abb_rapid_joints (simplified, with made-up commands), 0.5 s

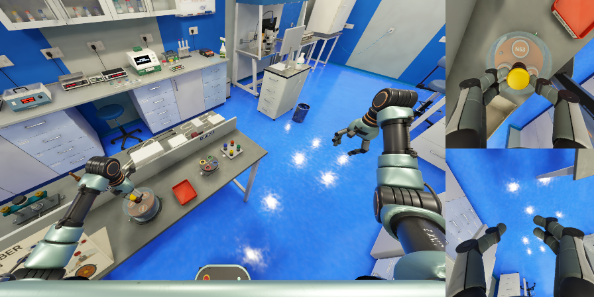R joints 44 39 71 32 -114 -41, 564 -527 333, 8 -2 -100, 88 46 6, 45, tips 0 -31 146, 12 30 147, -12 31 147. L joints 1 38 105 39 -103 83, 419 402 159, 0 0 -100, -28 -96 0, 30, tips 0 23 144, 12 -25 146, -12 -24 146. Torso joints 928. Base. Head 0 48. Camera 132 1 808, 67 0 -75, 0 -100 0
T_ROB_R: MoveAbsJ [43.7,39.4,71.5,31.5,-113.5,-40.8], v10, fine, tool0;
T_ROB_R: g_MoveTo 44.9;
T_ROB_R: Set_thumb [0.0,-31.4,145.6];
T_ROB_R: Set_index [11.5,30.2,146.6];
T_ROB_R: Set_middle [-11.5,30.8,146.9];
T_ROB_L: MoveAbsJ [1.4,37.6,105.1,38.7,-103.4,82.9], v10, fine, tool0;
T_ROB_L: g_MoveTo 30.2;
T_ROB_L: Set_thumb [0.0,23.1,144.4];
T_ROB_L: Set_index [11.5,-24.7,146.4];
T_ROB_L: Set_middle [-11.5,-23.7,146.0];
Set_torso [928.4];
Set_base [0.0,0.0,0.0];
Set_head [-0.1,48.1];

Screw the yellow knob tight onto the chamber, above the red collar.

T_ROB_R: MoveAbsJ [43.6,39.5,71.6,31.7,-113.5,-40.7], v10, fine, tool0;
T_ROB_R: g_MoveTo 45.1;
T_ROB_R: Set_thumb [0.0,-30.7,145.6];
T_ROB_R: Set_middle [-11.5,30.4,146.9];
T_ROB_L: MoveAbsJ [0.7,38.5,105.5,39.6,-102.6,19.6], v10, fine, tool0;
T_ROB_L: g_MoveTo 15.8;
T_ROB_L: Set_thumb [0.0,15.5,142.2];
T_ROB_L: Set_index [11.5,-16.0,144.3];
T_ROB_L: Set_middle [-11.5,-16.7,144.4];
Set_head [0.1,48.1];
